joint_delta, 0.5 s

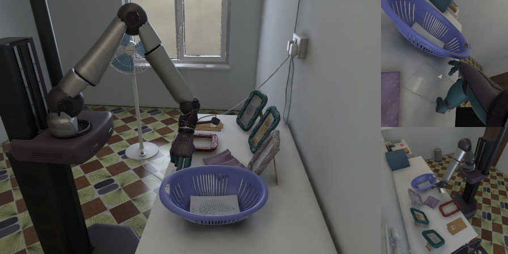R joints -30 46 -14 105 146 -53 -41, 463 12 36, -2 -5 -100, -8 -100 5, 91, tips 14 8 117, 24 130 110, 4 98 119, -9 33 68, -20 34 62. Torso joints 667. Camera 602 -779 617, -14 88 -45, 99 14 -2

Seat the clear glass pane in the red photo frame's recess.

R505526505457504481500504t500500500i500500500m500508502r500500500l501500500
